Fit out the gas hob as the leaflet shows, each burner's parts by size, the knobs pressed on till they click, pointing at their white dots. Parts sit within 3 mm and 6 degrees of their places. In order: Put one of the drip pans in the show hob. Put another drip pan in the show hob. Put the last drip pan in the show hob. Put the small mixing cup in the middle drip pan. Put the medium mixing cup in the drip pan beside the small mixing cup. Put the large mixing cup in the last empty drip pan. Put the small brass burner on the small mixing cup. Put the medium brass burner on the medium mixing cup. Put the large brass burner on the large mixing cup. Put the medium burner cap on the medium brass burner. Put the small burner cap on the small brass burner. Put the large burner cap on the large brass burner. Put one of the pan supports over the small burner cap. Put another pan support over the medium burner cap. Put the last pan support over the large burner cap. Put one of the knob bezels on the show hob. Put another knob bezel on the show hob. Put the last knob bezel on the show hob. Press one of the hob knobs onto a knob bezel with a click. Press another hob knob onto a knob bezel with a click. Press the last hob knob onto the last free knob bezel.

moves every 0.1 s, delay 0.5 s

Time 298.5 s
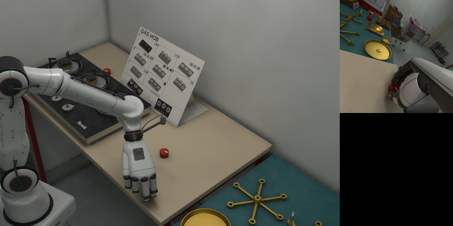C538 R478796512500600501525501403026t522543676i534590678m509589678r486557589l470557580e384676509

R500490504500496500500t503533488r499501497l500501497
R500488510500492500500
R499490515500488500500t503532489i497483495m500484493r500502498
R499491521500483500500
R499491525501479500500
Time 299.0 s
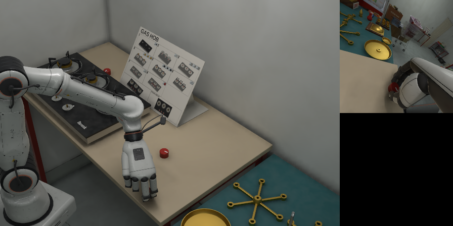C538 R478796512500600501525501403025t522543676i534590678m508589678r486558583l470558575e384676509

R497491528501477500500t503531489r500502499
R495491530501475500500t503530490
R494492531501474500500
R492492531501474500500i497484495m499485494
R491492531501473500500
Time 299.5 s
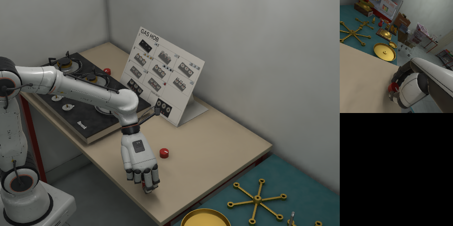C538 R478791519500600501543501410025t522543676i534590678m509589678r486560580l469559572e379675507

R489493530501473500500t503529491
R488493529502474500500
R486494529502474500500
R484494528502474500500
R482494527502473500500
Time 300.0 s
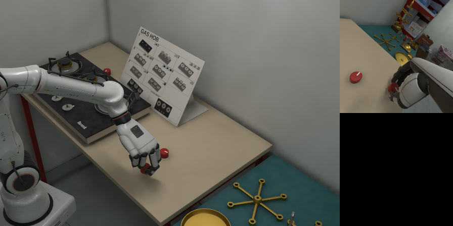C538 R475786535499600500579501439026t522542676i534590678m509589678r486561579l469559572e369675501

R482493526502473500500
R481494526502474501500
R479494525501474501500t503528491i497485495m500486494
R478493524501474501500
R478493524502473501500
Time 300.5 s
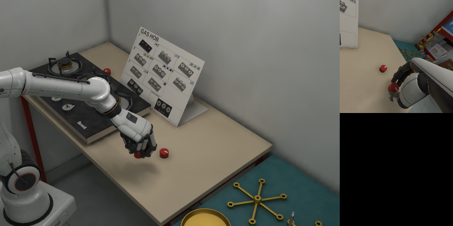C538 R468783551499600499599501485026t521542676i534590678m508589678r486561579l469559572e361677494

R477494523502473501500t503529490
R476494522502474501500
R475494522502474501500
R475494521502473502500t503530490i497483495m500485494
R474494521502473502500
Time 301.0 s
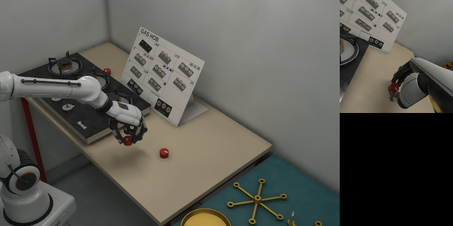C538 R458780565499600498594502535026t522542676i534590678m509589678r486561579l469559572e355679488

R474494521502474502500
R474494520502474502500
R473494519501473502500
R473493519501474502500
R474494519501474502500t503529491i497484495
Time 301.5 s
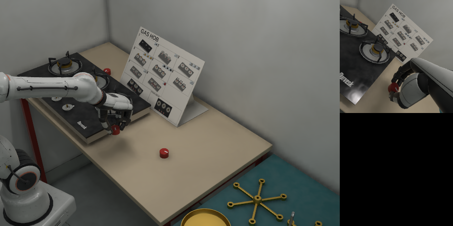C538 R445777577500600497565502576026t522542676i534590678m509589678r486561579l469559572e353680486

R474494519501474502500
R473494519501474502500
R473494519501474502500
R474494519501474502500
R474495520500473502500t503528491i498485495m499486494
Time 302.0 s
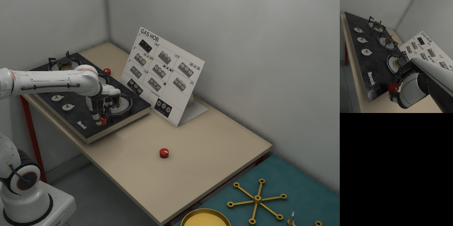C538 R430774588501600497520503598026t522542676i534590678m509589678r486561579l469559572e357678488

R474496520500473502500
R475496520500474502500
R475497520500474502500
R476499520500474502500
R476500521500474502500
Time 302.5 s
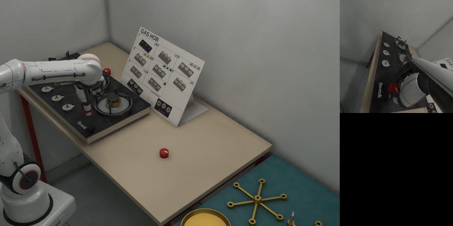C538 R416771599503600498470503595026t522542676i534590678m509589678r486561579l469559572e366676494

R478501521500476502500
R481503519500479502500
R484504516500482501500
R488506512500486501500
R492507509500490501500
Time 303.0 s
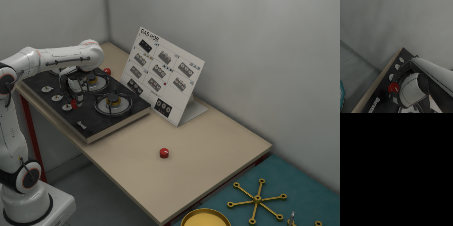C538 R402769610503600498427504569026t522542676i534589678m509589678r486561579l469559572e376675508

R496506505501494501500
R498504502501497501500
R498502500
R499501500
R500500499500500500500
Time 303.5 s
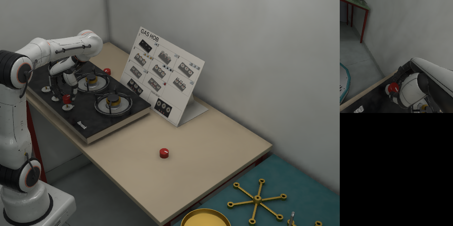C538 R393771620503600499407504536026t522542676i534589678m509589678r486561579l469559572e382678523

hold
hold
hold
hold
Rt504529491i497484495
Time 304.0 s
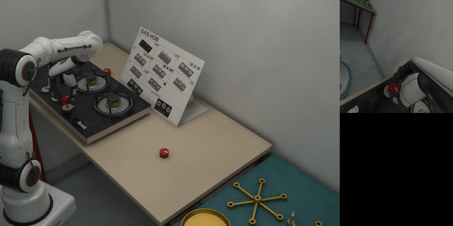C538 R391774622503600499405503530026t522542676i534589678m509589678r486561579l469559572e384679527

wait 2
R501500499500501500500
R501502499500504500500
R501504499500505500500
R500505499
R500505499
R500505499
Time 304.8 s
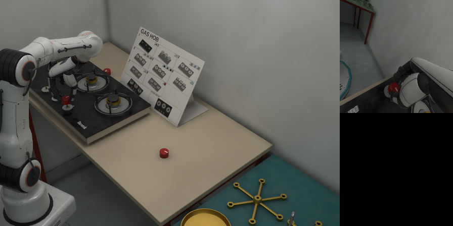C538 R391774622503600499405503530026t522542676i534589678m509589678r486561579l469559572e384679527

R500505499
R500504499
R500504499
R501505499
R501506499
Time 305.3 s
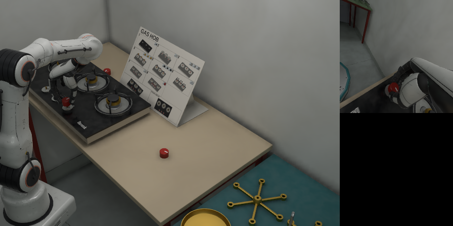C538 R391777622503600499406503535026t522542676i534589678m509589678r486561579l469559572e383678526

R500505499
R500505499
R500507499
R500509499
R500509499
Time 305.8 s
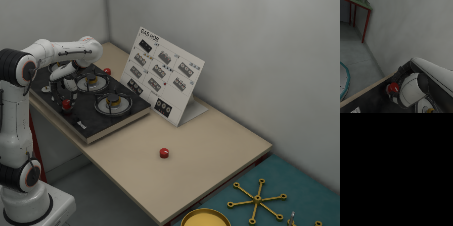C538 R391780622503600499406503535026t522542676i534589678m509589678r486561579l469559572e384679527

Rt502530490i497486495m499486494
hold
hold
R501503499t503533489i497484495m500484494
R501499499t502527492i498487496m500487495
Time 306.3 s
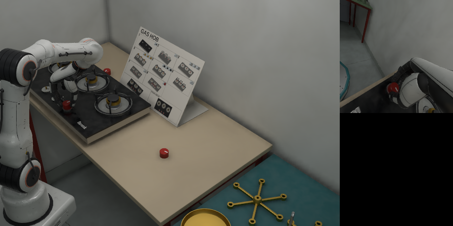C538 R391781622502600499406503535026t522542676i534589678m509588678r486561579l469559572e384679527

R500499500t501509498i499495499m500495498
R500499499t500499500i500501500m500500499
Rt500499500m500501500
Rt500499500i500502500m500501500
Rt500498500i500502500m500502500
Rt500495500i500505500m500506500r500499502l500499502
Ri500505500m500508500
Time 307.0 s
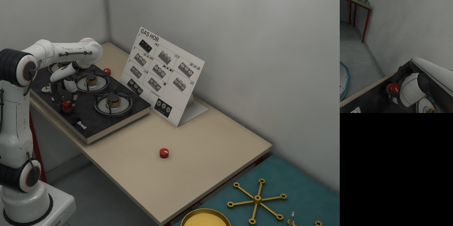C538 R391780622503600499406503535028t522540677i534590678m508589678r486561579l469559572e384679527

Rt500498500m500505500r500497508l500499506
Rr500498506l501499504
Ri499500500r500496506l501498508
Rr500497505
Rr500498504l501499506
Rr500500503
Rr500501502
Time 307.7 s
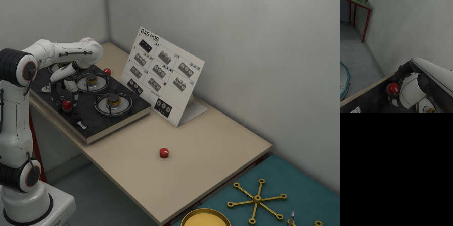C538 R391781622503600499406503535041t521535677i534597678m508598678r486559583l469558575e384679527

R500498499
R500489499r500501502
R502479498t500498500i500502500m500501500
R510476488500502500500
R517479477500505500500
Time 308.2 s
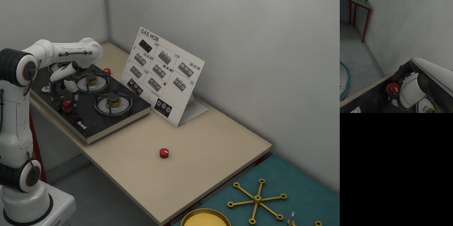C538 R391781622503600499406503535041t521535677i533597678m508598678r486555592l470556584e384679527

R523488472500513500500
R526495471500521500500
R528500471499524501500
R529502472499524500500
R530503474499524499500
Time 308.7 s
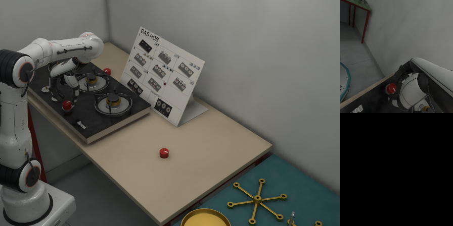C538 R394772618503600499407503537044t521534677i533599678m508599678r486557594l470556585e383678524

R530504475500525499500
R531505476500524499500
R532505477499524499500
R532505479499524499500
R534505479499524499500
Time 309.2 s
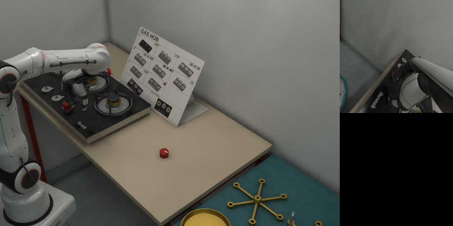C538 R409771603501600499429502570044t521533677i533599678m508599678r486557594l470556585e376675508

R534505480500524499500
R534506482500524498500
R535505483499524498500
R535505483499524499500
R536505484499525498500
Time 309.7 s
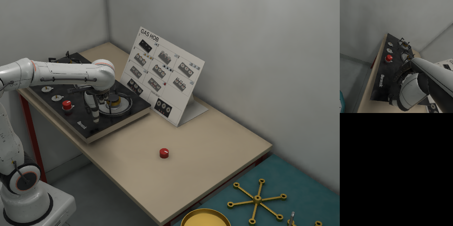C538 R426774591499600498469501595044t521533677i533599678m508599678r486557594l470556585e368676499

R536505485499525498500
R536505485499524498500
R537505486499524498500
R537506486499524498500
R537506487499524498500
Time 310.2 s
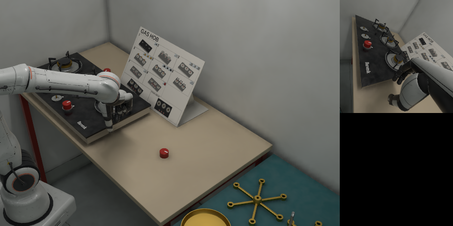C538 R445777581498600499515502599044t521533677i533599678m508599678r486557594l470556585e364676498

R537506487499525498500
R536507488499525498500
R536507489499524498500
R535508489499522498500
R531508490499520498500
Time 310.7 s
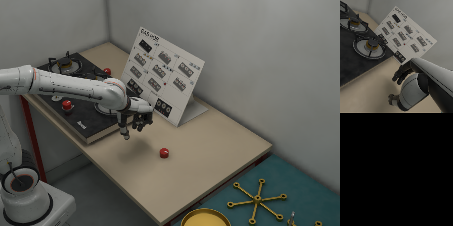C538 R464780573498600499558503581044t521533677i533599678m508599678r486557594l470556585e365676500

R527507491499517498500
R520506494499513498500
R515505495499510498500
R509505497499506498500
R506504498499503499500
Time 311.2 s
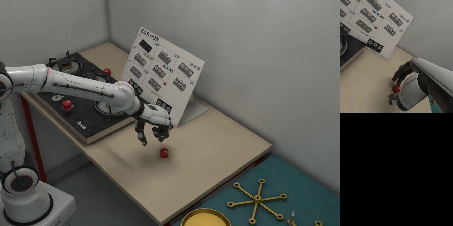C538 R484784566497600500588503548044t521533677i533599678m508599678r486557594l470556585e374675504

R503502499499502499500
hold
R500500500
hold
hold
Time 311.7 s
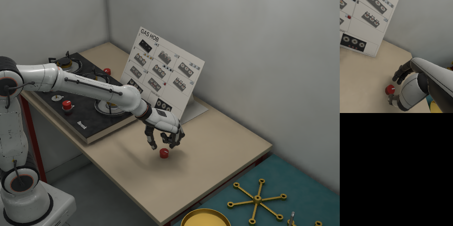C538 R492787563498600500595502530044t521533677i533599678m508599678r486557594l470556585e381676508

hold
hold
hold
R499500500
hold
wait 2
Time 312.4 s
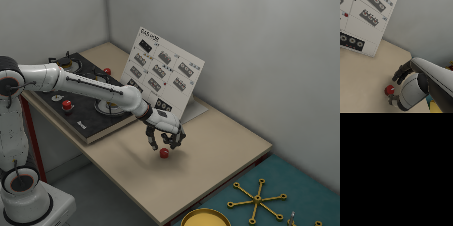C538 R493788563499600499596501529044t521533677i533599678m508599678r486557594l470556585e381676508

R500504500
R500508501
R499512500
R499513500
R499512500
R499510500
R500506499
R500503499
hold
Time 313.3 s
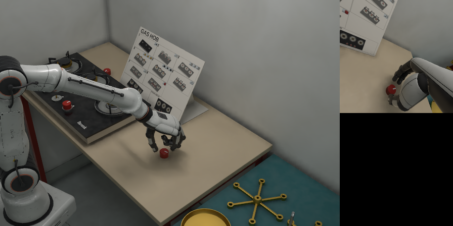C538 R493791563499600499596502529044t521533677i533599678m508599678r486557594l470556585e383676509

hold
Rt500504500i500497500m500497500
Rt500509500i500491500m500492500
Rt500513500i500488500m500488500
Rt500505499i500498499m500498499
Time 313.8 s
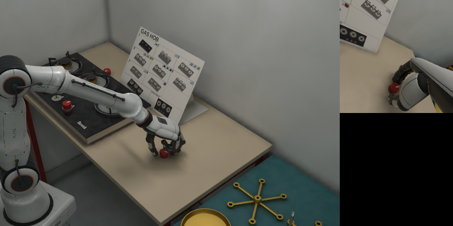C538 R493796563499600499596501529044t521533677i533599678m508599678r486557594l470556585e385676510

Rt501515496i499494498m500494497r499501497l500500497
Rt503529490i498488496m500488494r500500496l501500496
Rt503535487i498482494m500483493r500500496
Rt503533488r500500496l501501496
Rt503533488i497481494m499482493r500500496
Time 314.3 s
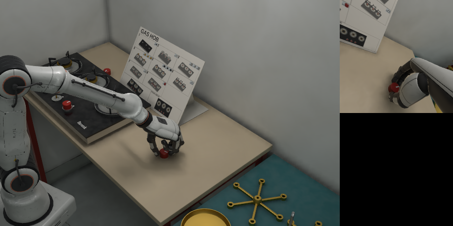C538 R493796563499600499596501529029t521541677i534591679m509591679r486557594l470556585e385676510

Rr500500496l501501497
Rr500501496l500501497
hold
R498494501r499501496l500501497
R495488502500498500500
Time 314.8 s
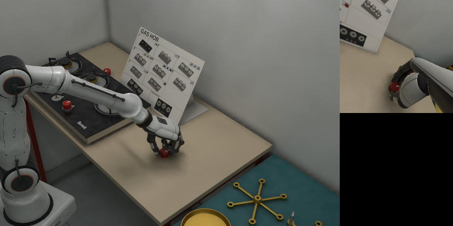C538 R493796563499600499596501529026t522544676i534591678m509592677r486557588l470556579e385676510

R489486504500494500500t503534487r499501497l500501497
R481487506500491500500
R474487510500488500500r500502499l500501498
R468487512500485501500
R464486513500483501500r500502499
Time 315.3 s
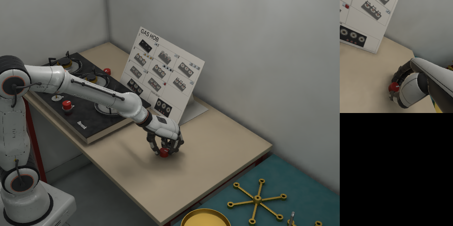C538 R492795564499600499596501529026t522544676i534591678m508591677r486558582l470558575e385676510

R462486514501482501500
R460487515501481502500
R460487516501480502500
R460488516501480502500
R460488516501480502500
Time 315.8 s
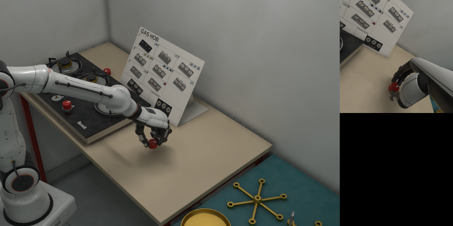C538 R480788568500600498587501549026t522544676i534591678m508591677r486559580l469559572e375675505

R460489515501481502500
R459488515501481502500
R459488515501481502500
R460489515500481502500
R460489515500480502500
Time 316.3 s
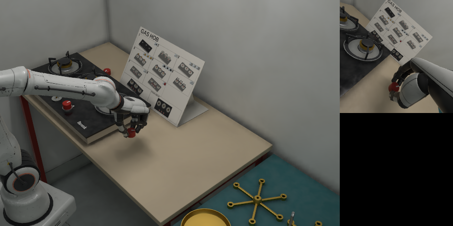C538 R459781577501600498564501577026t522544676i534591678m508591677r486560580l469559572e363676497

R461489515501481502500
R462489514501482502500
R465490513500483502500
R471491511500486502500
R477493508501489502500
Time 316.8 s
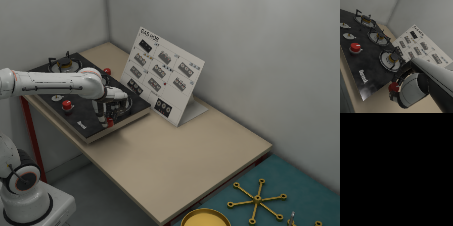C538 R437775585501600498533502594026t522544676i534591678m508591677r486560580l469559572e356678489

R484496506501492502500
R490497504500495502500
hold
hold
hold
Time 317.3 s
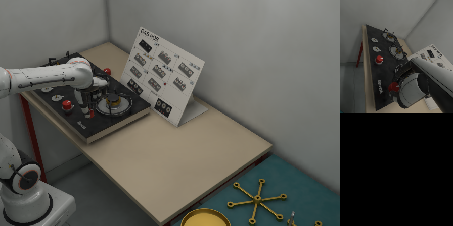C538 R418769592501600498503502600026t522544676i534591678m508591677r486560580l469559572e357679484

hold
B500501500
B502507500
B507518500
B511530500
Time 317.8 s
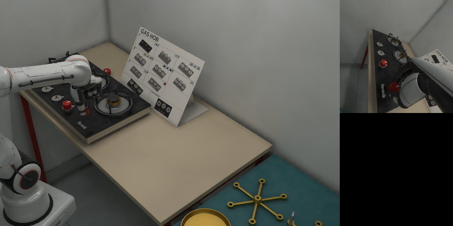C538 R415768594500600498496502600026t522544676i534591678m508591677r486560580l469559572e358679484

B515541500
B518549500
B520555500
B521558499
B521557499
B520554500
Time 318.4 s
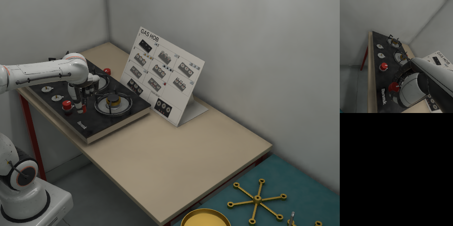C538 R410768599499600499496501600026t522544676i534591678m508591677r486560580l469559572e353679490

B518548500
B514538500
B510528500
B506516500
hold
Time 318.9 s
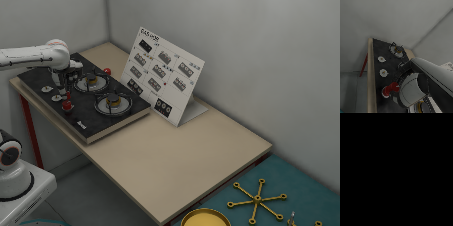C538 R389768624500600498496502600026t522544676i534591678m508591677r486560580l469559572e332679514

hold
hold
hold
R499507499
R499513498500500499500
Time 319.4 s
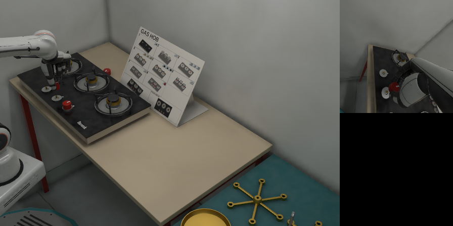C538 R376768639500600498496502600026t522544676i534591678m508591677r486560580l469559572e320679530

R499512498
R499509498
R500505499
R500502499
hold
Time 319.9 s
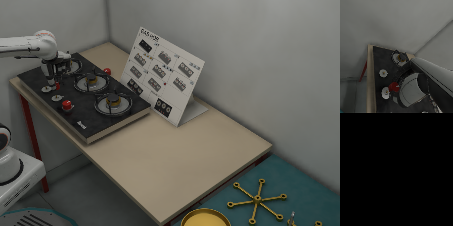C538 R376769639500600498496502600026t522544676i534591678m508591677r486560580l469559572e320679530

hold
R500500500
hold
hold
hold
